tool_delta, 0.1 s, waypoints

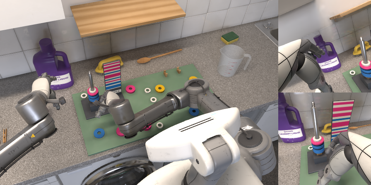R -153 924 678, -57 82 11, 18 0 98, 33, tips 14 17 124, 16 85 126, 7 47 80, -11 43 71. L -311 809 660, 13 91 40, 34 34 -88, 104, tips 9 10 133, 25 -112 135, 6 -113 135, -11 -113 131. Camera 1054, 2 77 64, 100 -3 0

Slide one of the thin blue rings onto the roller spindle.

R474461527500500503500t499500500i500500500m500500500r500500500 L500500500499499500500m500500500
